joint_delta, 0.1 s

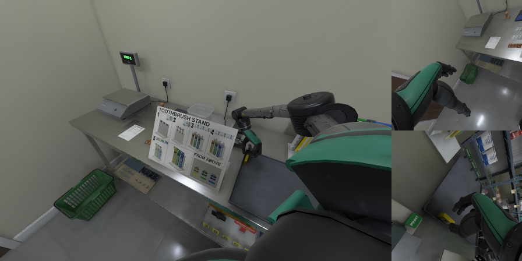R joints 79 61 -115 56 -81 99 -41, 331 -533 61, -16 31 -94, -88 -47 0, 29, tips 15 25 124, 24 69 125, 6 69 125, -10 41 66, -22 39 60. L joints 77 57 -33 107 69 -107 33, 458 292 485, 0 1 -100, -100 0 0, 96, tips 15 12 123, 21 -106 124, 4 -106 125, -13 -107 122, -28 -104 102. Torso joints 431. Base. Head -31 39. Camera 74 -45 602, 66 -41 -63, -52 -85 0

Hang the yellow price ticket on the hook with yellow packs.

R471480501478507478500501t500501500i500500500m500500500r500500500l500499500 L500500500500500500500500 B500500500
